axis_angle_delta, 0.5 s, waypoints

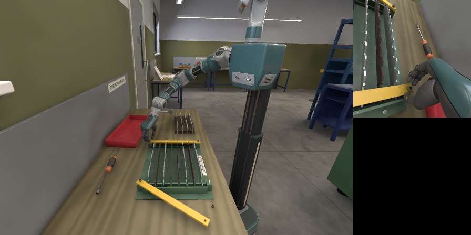R 530 -237 62, 0 -2 -100, 91 41 -1, 21, tips 15 29 125, 24 65 125, 7 65 125, -10 40 66, -21 39 60. Base. Camera 843 574 553, -48 -79 -38, -86 51 2

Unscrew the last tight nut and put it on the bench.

position: 0.1 0.0 0.1; rotation: 0.00 -0.03 -1.00 23.4; thumb: 0.0 0.0 0.0; index: 0.0 0.0 0.0; middle: 0.0 0.1 0.0; ring: 0.0 0.0 0.0; little: 0.0 0.0 -0.1
base: 0.0 0.0 0.0
